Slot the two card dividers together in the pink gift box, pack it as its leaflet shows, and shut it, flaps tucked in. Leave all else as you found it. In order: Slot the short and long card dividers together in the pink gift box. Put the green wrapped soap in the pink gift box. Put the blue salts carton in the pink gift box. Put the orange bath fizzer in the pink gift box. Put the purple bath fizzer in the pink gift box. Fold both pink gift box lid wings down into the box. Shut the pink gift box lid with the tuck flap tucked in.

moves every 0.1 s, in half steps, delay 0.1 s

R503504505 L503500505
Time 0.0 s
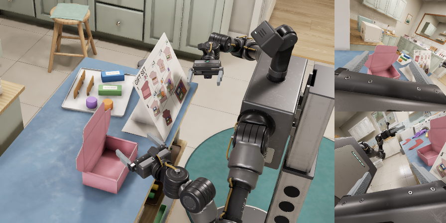C539 R562781644480510403405522522110e620805757 L497766536439506579578490561110e571811473

R498502506 L498494506
R498490506e433494477 L498484506e513498503
R499476507e433478477 L499472504e515484504
R502464507e434468479 L502458504e516472503
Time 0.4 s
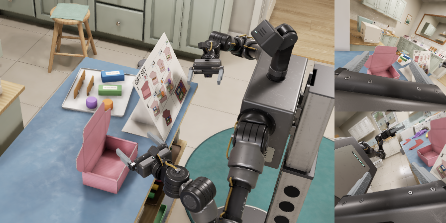C539 R561779644480510403405523522110e620804757 L497764536439506579578490561110e571811473

R502454507e429462479 L503448505e511464499
R500454506e427462478 L499448507e510464501
R498458506e428462476 L498450506e512466502
R498460506e431462476 L498454506e515468504
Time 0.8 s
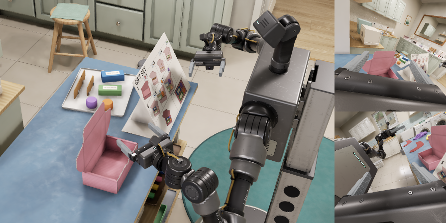C539 R562769644480510403405523522110e620795757 L497754536439506579578490561110e570801473

R499458507e430462478 L500454506e515468504
R502458507e430462478 L500454506e515470504
R499462507e431464476 L500456506e516470503
R499464507e430466475 L500456506e516470503
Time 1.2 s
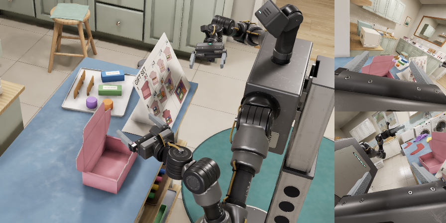C539 R562760644480510403405523522110e620785757 L497745536439506579578490561110e570791473

R499462507e428466476 L500456506e515470504
R500464506e428468476 L499458507e515472504
R499462507e427466475 L499456507e515470504
R499468507e431470473 L499462504e519476505
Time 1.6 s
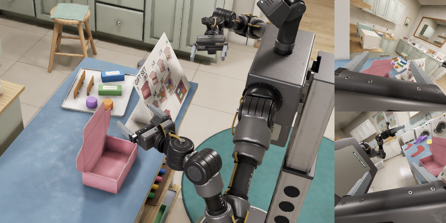C539 R561751644480510403405523522110e620776758 L497736536439506579578490561110e570783473

R499480507e434478473 L499474504e520486507
R499494507 L500488506
R499502507 L499496507
hold
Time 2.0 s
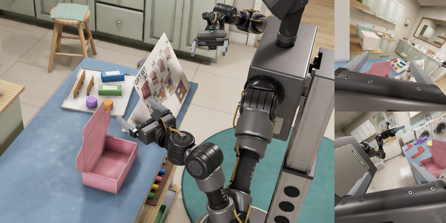C539 R561747644480510403405523522110e621770757 L498732536439506579578490561110e571777474

hold
hold
R502514525503502497460
R505526546507502495460
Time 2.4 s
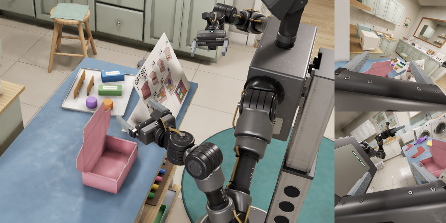C539 R561747644480510403405523522110e621770757 L497732536439506579578490561110e571777474

R506540573515504492460
R507550592519506490500
R507556600520506488460
R509560604522506487460
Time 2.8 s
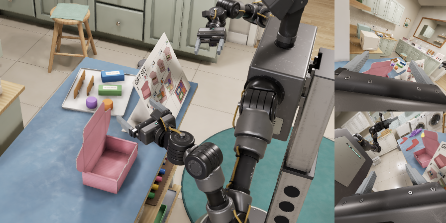C539 R563754659477523405407525528073e633762762 L497731536439506579578490561110e571777474

R509560604523506488460
R508560606524506487465
R509558604524504487500
R509558604523504488500
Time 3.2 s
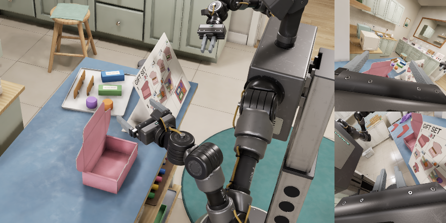C539 R564765680476540412411527537017e646750766 L497731536439506579578490561110e571777474

R509560604523506488500
R509560604524506487500
R509558604524504487500
R508558606524504487500
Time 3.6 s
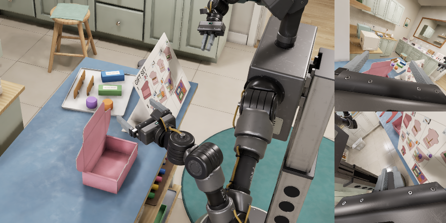C539 R566777702476557421415527545016e650743767 L497731536439506579578490561110e571777474

R508560606524506487500
R508560606524506487500e462492505
R508560606524504487500e458484507
R507558607526504488500e458484507
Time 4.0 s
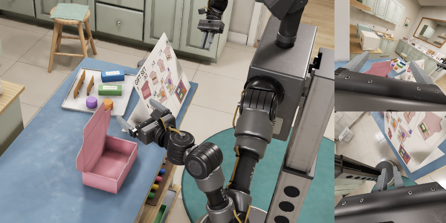C539 R568788723478571433420526554016e648741767 L497731536439506579578490561110e571777474

R505558606526504488500e458482507
R504556608526504488500e461478503
R504556608526506488500e458478507
R505556609524506487500e456478505
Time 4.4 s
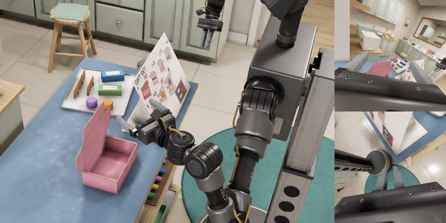C539 R570799745482583447424522561016e643737768 L497731536439506579578490561110e571777474

R505556606524504487500e456476502
R503552599523504488500e459478502
R498540580519504490500e469476497
R498528556514502493500e479478500
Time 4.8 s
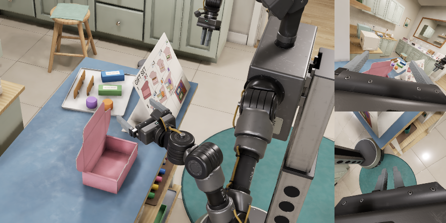C539 R573808765487591461428518567016e636734769 L497731536439506579578490561110e571777474

R496518530
hold
hold
hold
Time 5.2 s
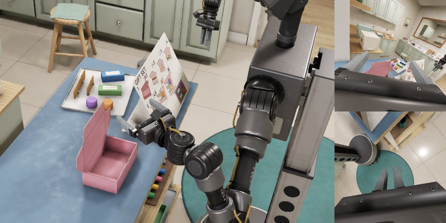C539 R573811770489593466429516568016e632733768 L497731536439506579578490561110e571777474

hold
hold
R495506506
R494508508
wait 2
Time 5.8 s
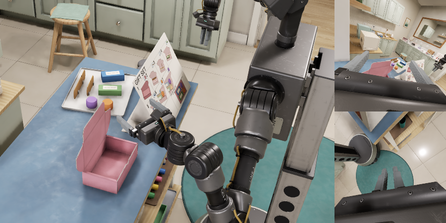C539 R572811770489593466429516568016e631733768 L497731536439506579578490561110e571777474

hold
hold
B507500500
B522500500
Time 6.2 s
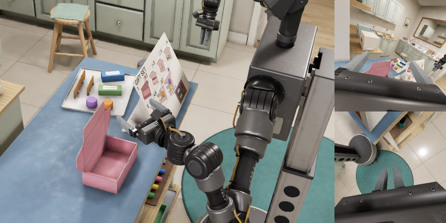C539 R572811770489593466429516568016e631733768 L497731536439506579578490561110e571777474

B537500500
B545500500
R488510508 B545500500
B535500500
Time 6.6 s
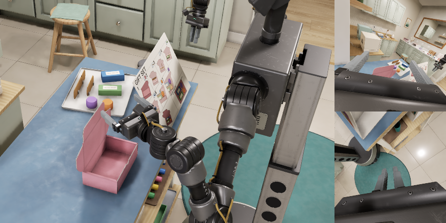C539 R557812776489593466429516568016e619733773 L482732542439506579578490561110e559777478

R510496498 B519500500
B505500504
R523472467 L529498456 B499500514
B499500527
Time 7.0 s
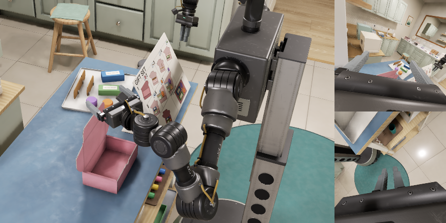C539 R548815782490593464429518568016e614731776 L474731549439508578578490562110e553779482

L507506464 B499500539
R491506495 B500500549
R491520516 B500500557
R497524526 L502488538 B500500565
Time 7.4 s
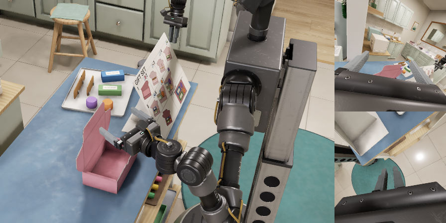C539 R530809765493594466420516558016e598731776 L486733522429505570570488571110e568779476

B500500572
B500500577
B500500580
B500500580
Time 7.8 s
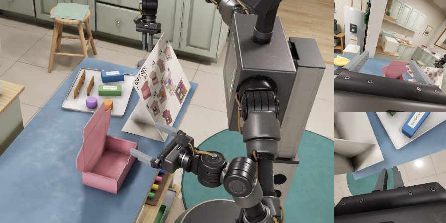C539 R499811747501593464410517540016e560733767 L508731502416506554553490584110e595777469

R500498497 B500500580
B500500576
B500500573
R522478480 B500500566
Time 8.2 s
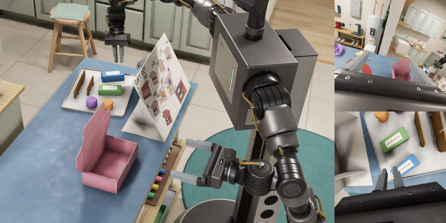C539 R469814720510593464403518519016e529731753 L533731484406508533532490594110e631779470

B500500558
R508500499 B500501548
B500501537
R501510511 L494494516 B500501526
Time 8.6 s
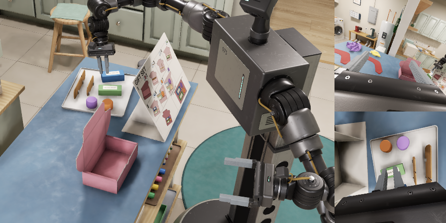C539 R456811693515593468401517503016e508731738 L559732469402506517517489598110e657780477

B500501514
R508498499 L507502498
L506502500
hold
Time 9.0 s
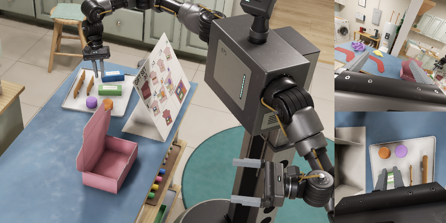C539 R454811688516593468401517499016e502731733 L564732468401506513513489599110e663780479

hold
hold
R506500500
hold
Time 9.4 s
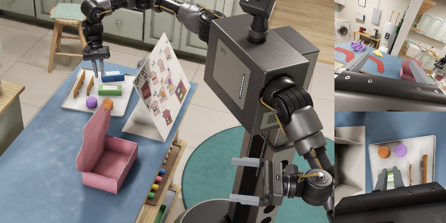C539 R453812688516593468401517499016e502731733 L563731469401506514513490599110e663780479

hold
hold
hold
R497510510497502503500 L503502503500500500500 B500500500
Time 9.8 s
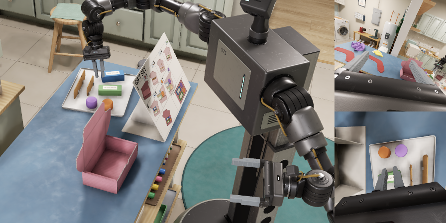C539 R454811688516593468401517499016e502731733 L563731469401506514513490599110e663780479

R488518521496506507500e481500482
R475528536493512512500
R462530549490514515500
R458532556490516518500
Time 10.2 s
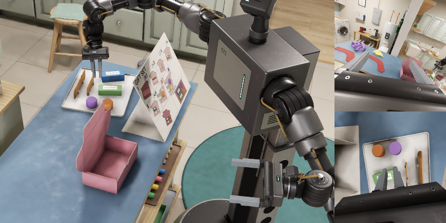C539 R450814692511593464401513503016e504731735 L563732468401507513513490599110e663780479

R458530553491516516500
R470526542494512513500
R484520526497508510500
R495512512
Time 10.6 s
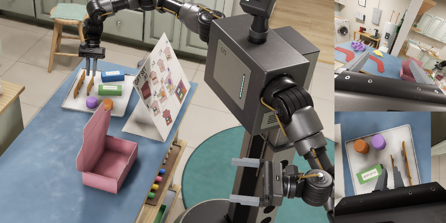C539 R441821703496591458401502513016e506734737 L563732469401507513513490599110e663780479

R502506504500502503500
hold
L506500502
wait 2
R506500500
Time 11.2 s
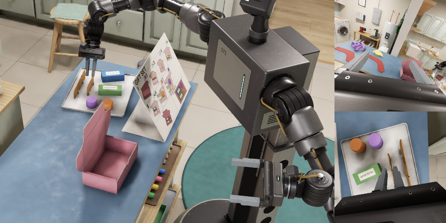C539 R440822704494591458401500514016e507734738 L564732469401507513513490599110e663780479

R508500499
R510500501
hold
hold
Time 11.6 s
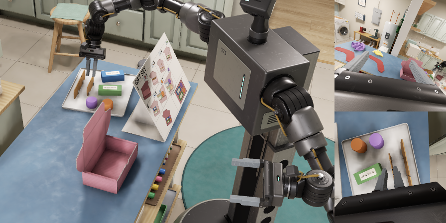C539 R441822704494591458401500514016e508734738 L564732469401507513513490599110e663780479

hold
R501516493
R497532485
R495542481
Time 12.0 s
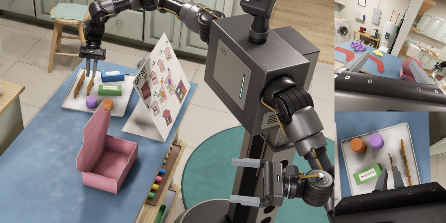C539 R441824703494591458401500514016e508734738 L564732469401507513513490599110e663780479

R497544482
R501540483
R502532486
R502520491
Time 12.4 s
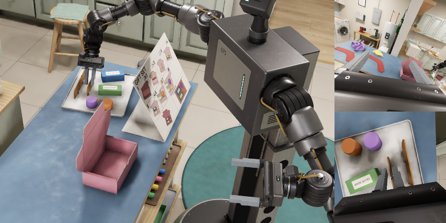C539 R440832699494591458401500514016e504738735 L563732469401507513513490599110e663780479

hold
hold
R504500501500500500484
hold
hold
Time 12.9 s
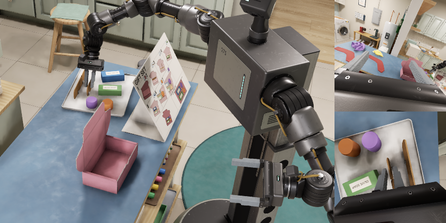C539 R439833699494591458401500514016e504739734 L564732469401507513513490599110e663780479

hold
hold
hold
R506482500 L495482503503504500460
R506458500 L483462504506510500460
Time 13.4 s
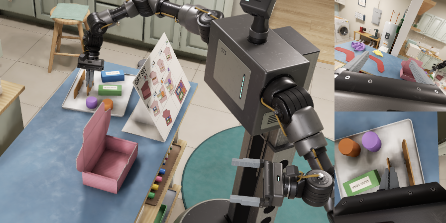C539 R439833699494591458401500514002e504739734 L564732469401507513513490599110e663780479

R505432497497500500500 L468438510508518499460
R507416488493500496500 L456424518513524500500
R516410469484502491500 L443422533517528501460
R524410447472506487500 L436432548520530501460
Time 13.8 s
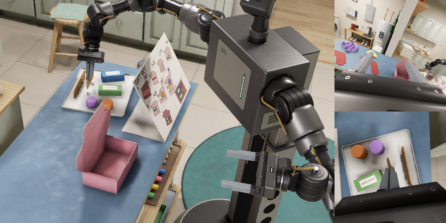C539 R440820698494590456401501514002e506734737 L556720470403506525524483596080e659768469

R529420428466506485500 L433448564521530500460
R533428418464506483500 L437466575521530500500
R532442415466504485500 L446490577521526500500
R532450415468504486500 L454506574521520500500e463458479
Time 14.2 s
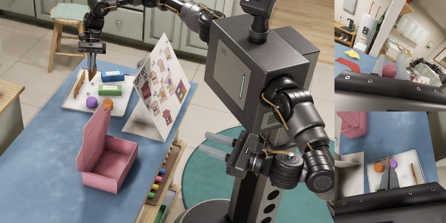C539 R445803684500579439402514517002e509731740 L541709482411502546543470585026e653752461

R532454412468504486500 L458520572520516501500e449488483
R534452401466506485500 L454528579520516501500e422510484
R535452399464506483500 L449536588520516498500e397544489
R536450395463506482500 L449540595518516500500
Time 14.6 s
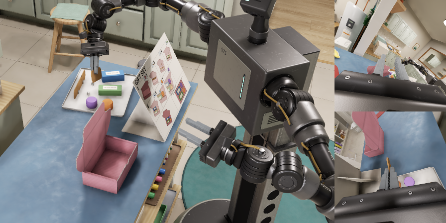C539 R451792665506563423405528516002e512732742 L529711497418495557554458573026e647747458

R535448396463506482500 L452544595518514500500
R534448398463504485500 L457546592518512500500
R534444401463504485500e471522473 L460550592517510501500
R533440405463506485500 L461552590517510501500
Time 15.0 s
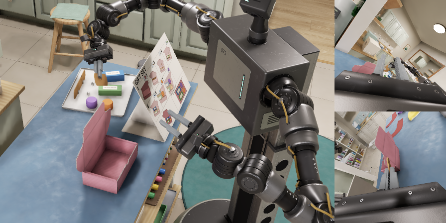C539 R457783646509544411409541511002e512735742 L519718513424489563559449563026e628761459

R530434405463506482500 L463554591517510501500
R527432408463506482500 L465554588517508501500
R527426415463506482500 L465556585517506501500
R525424424464504483500 L465556585517506501500
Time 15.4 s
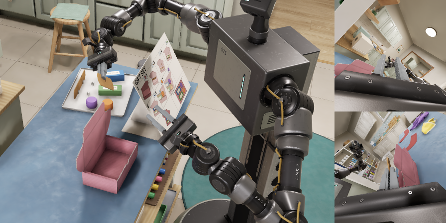C539 R463767624509516402416555501002e509739739 L509730534429479567564442550026e612778468

R520432439470504486500 L469556586516506500500
R516448456478504489500 L469556586517504501500
R511468475487502494500 L468558588517504501500
R505486491 L469556586516502503500
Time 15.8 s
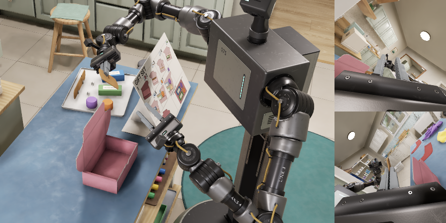C539 R467753610507495400422563491002e505744734 L502742551432470567567437540026e602795485

R503498500497500500500 L471556588517502504500
L471556588519502503500
R503502503 L471554588520502504500
L471552588519502505500
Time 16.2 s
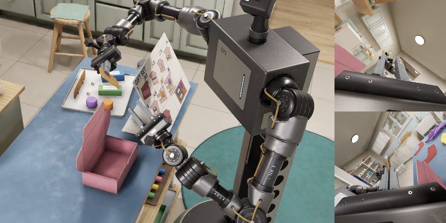C539 R468752609507492401423563490002e504745733 L494753569434460564569434530026e596808505

L471552591520500507500
L474548590520498507500
L475542589522498508500
L475536589524498509500
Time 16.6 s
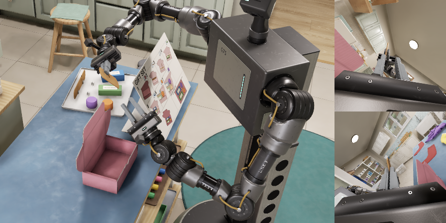C539 R468752609507492401423563490002e504745733 L488764587437448557572434520026e593815527

L479526574522498508500
L486516557518498507500
L494506532510498506500
L501502514
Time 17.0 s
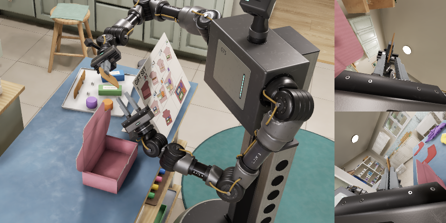C539 R467752609507492401423563490002e504745733 L482769603440435547576436511026e589816546

hold
hold
hold
hold
